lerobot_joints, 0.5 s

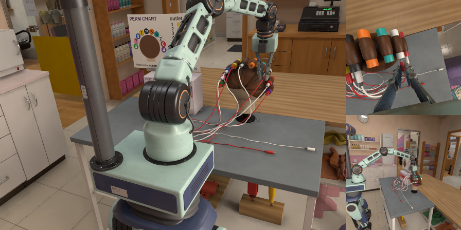R joints -4 52 -30 59 28 66 -24, 703 -116 264, 17 1 -99, 1 -100 -1, 12. Torso joints 427. Base. Camera -581 -360 702, 79 44 -43, 45 -89 -8
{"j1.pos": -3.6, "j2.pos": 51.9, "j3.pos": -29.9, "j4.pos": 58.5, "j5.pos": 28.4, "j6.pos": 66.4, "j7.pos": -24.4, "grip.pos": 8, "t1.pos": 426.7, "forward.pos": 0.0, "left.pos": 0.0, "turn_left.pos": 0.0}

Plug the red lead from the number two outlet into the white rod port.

{"j1.pos": -2.3, "j2.pos": 54.7, "j3.pos": -29.3, "j4.pos": 53.0, "j5.pos": 28.9, "j6.pos": 67.6, "j7.pos": -23.1, "grip.pos": 0, "t1.pos": 426.7, "forward.pos": 0.0, "left.pos": 0.0, "turn_left.pos": 0.0}
